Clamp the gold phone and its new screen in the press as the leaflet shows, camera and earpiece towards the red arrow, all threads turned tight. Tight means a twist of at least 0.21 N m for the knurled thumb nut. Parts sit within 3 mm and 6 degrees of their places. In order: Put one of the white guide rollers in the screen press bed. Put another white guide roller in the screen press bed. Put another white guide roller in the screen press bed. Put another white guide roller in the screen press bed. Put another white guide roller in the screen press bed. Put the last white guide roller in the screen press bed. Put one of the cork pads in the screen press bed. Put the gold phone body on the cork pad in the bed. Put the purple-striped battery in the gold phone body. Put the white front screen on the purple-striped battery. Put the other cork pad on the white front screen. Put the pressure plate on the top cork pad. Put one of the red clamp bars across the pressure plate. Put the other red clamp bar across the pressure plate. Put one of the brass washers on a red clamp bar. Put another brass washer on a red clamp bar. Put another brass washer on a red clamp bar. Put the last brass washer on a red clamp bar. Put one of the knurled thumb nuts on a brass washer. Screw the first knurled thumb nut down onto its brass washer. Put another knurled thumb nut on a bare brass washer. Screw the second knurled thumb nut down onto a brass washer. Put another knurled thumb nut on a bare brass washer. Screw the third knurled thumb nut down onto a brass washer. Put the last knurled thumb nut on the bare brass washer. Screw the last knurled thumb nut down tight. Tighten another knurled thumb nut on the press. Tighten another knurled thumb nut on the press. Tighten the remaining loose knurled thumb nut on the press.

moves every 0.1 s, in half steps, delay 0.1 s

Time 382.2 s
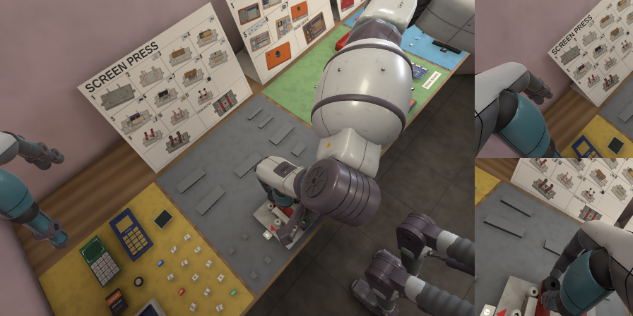C561 R507644303500600499444501583011t522536653i523579655m509556578e575575382 L421580283500600500543500410119t521514652i530370654m506370654e497554173

Rt502506499i501495499
Rt500499500i500501500
hold
Ri499501500
Rt501500500
Rt500498500i499503500
R500500500t500495500i499505500m500499505
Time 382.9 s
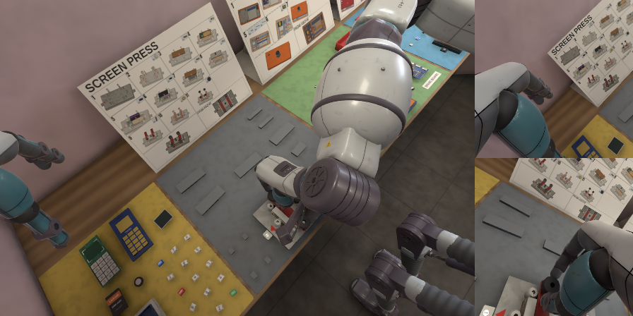C561 R507644303500600499444501583015t522534654i523582655m509556578e575575382 L421580283500600500543500410119t521514652i530370654m506370654e497554173

Rm500498509
Rt500498500i500501500m500498509
R500496500i500501500m499500508
R500482500500496500500m500500503
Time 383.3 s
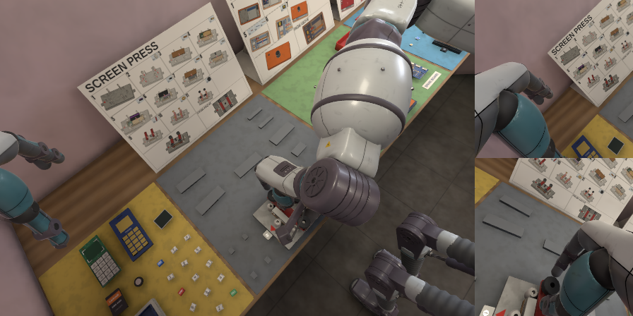C561 R507644303500600499444501583020t522529654i522586655m509554587e574575382 L421580283500600500543500410119t521514652i530370654m506370654e497554173

R500470500500486500500m500500503e513474511
R502476500500462500500m500501503e526476526
R504488498498442500500t499500500e542486547
R506494496498428500500e551500558
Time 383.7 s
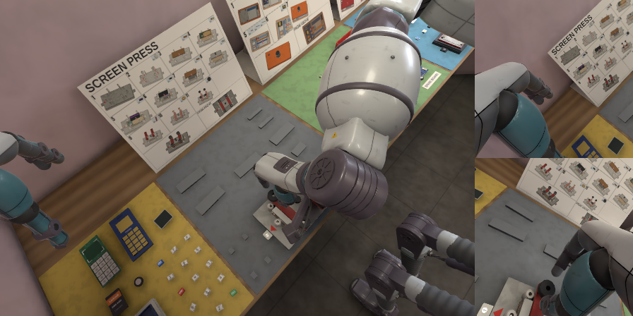C561 R507639303501600500434501575021t522530654i522587655m509554591e577571384 L421580283500600500543500410119t521514652i530370654m506370654e497554173

R506494494498422500500
R509496491498420500500e557512560
R511496489496422500500e557512556
R515496485496422502500e554518552
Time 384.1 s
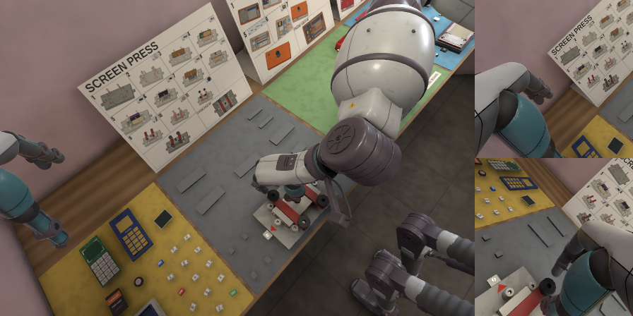C561 R508638302502600501405501531021t521529654i522587655m509555593e587571395 L421580283500600500543500410119t521514652i530370654m506370654e497554172

R517498483496420502500e548526544
R519500482496420500500e541524537
R519500480496422500500e532526530
R520500476496422500500e522526520
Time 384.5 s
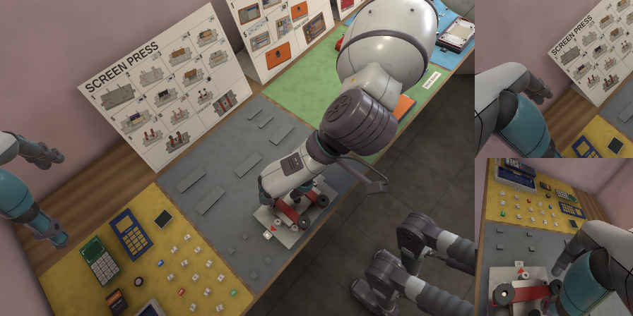C561 R512638298501600501403501474021t521529654i522587655m509555593e596574404 L421580283500600500543500410119t521514652i530370654m506370654e497554172

R524502472496420498500e509532511
R526502472496420498500e498542504
R526502470496422498500e488554497
R524504472496422498500e475560484
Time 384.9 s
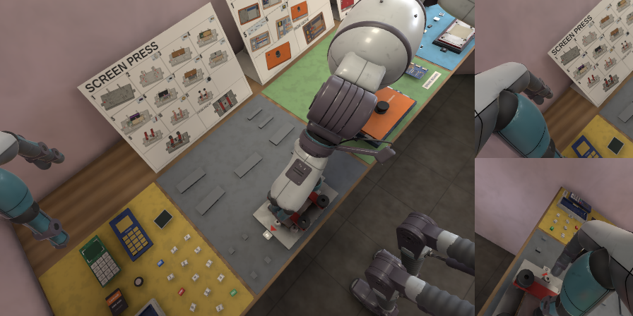C561 R517638293500600501433501426021t521529654i522587655m509555593e598580406 L421580283500600500543500410119t521514652i530370654m506370654e497554172

R520504476498422498500
R518504478498426500500
R517502481498436498500
R511500485500452498500e470526474
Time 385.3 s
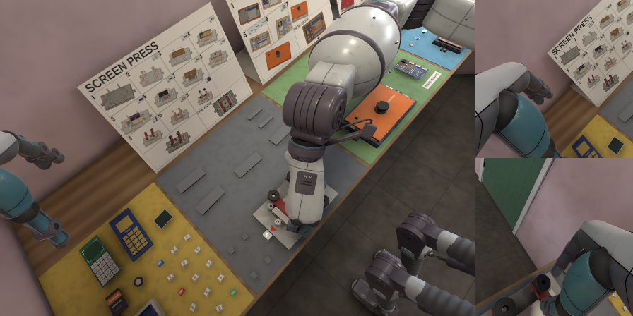C561 R521638288499600500481500402021t521529654i522587655m509555593e593592402 L421580283500600500543500410119t521514652i530370654m506370654e497554172

R505500492500468498500e478510482
R504500496e487504487
hold
hold
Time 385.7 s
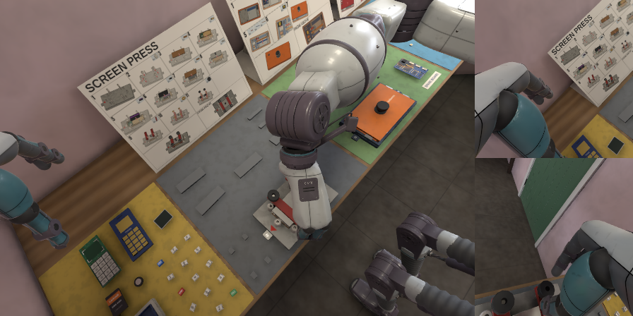C561 R523638286500600500506500400021t521529654i522587655m509555593e588596398 L421580283500600500543500410119t521514652i530370654m506370654e498554172

R500502500
hold
hold
R500506500502498500500
R500516500
